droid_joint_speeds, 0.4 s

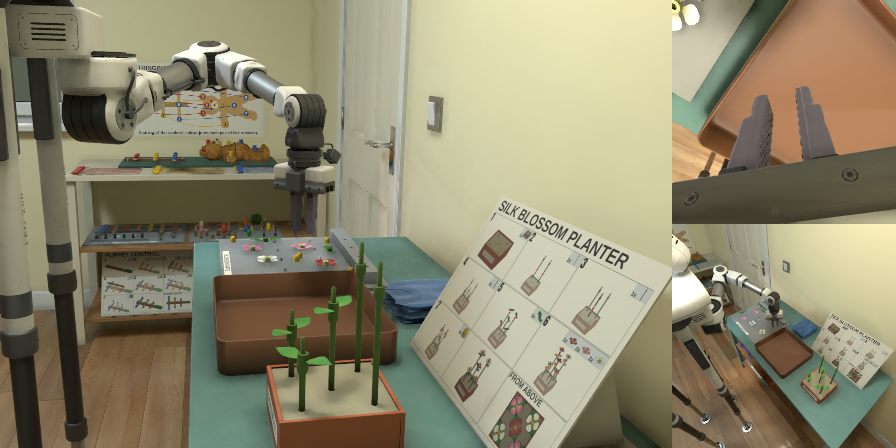R joints -62 106 96 130 82 75 62, 610 -18 163, 0 0 -100, 79 -61 1, 20. Torso joints 678. Base. Camera 434 -1248 466, 19 95 -23, 98 -19 2

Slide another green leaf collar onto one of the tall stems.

[-0.44, -0.07, 0.16, -0.20, 0.10, -0.05, 0.46, 0.82, 0.000, 0.000, 0.000, 0.000]
